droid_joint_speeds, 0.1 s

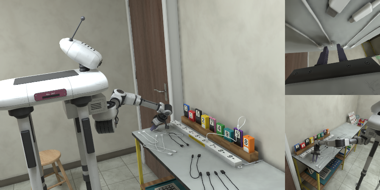R joints -67 100 117 85 -72 -93 45, 674 412 26, -29 60 -75, -90 -44 0, 28. Torso joints 612. Base. Camera -58 -1470 822, 32 91 -26, 93 -36 -10

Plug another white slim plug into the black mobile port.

[0.02, -0.04, 0.05, -0.01, 0.02, 0.04, -0.03, 1.00, 0.004, 0.000, 0.000, 0.00]
